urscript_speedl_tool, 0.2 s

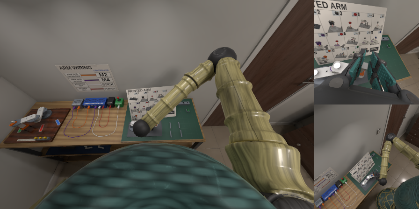R -11 625 384, 28 65 71, 93 1 -37, 17. Head 4 52. Camera 884, 0 79 61, 100 0 0

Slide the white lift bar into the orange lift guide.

speedl(in_tool([-0.003, 0.001, 0.002, 0.00, -0.01, 0.03]), a=5)
rq_move(254)
set_head([0.00, 0.00])
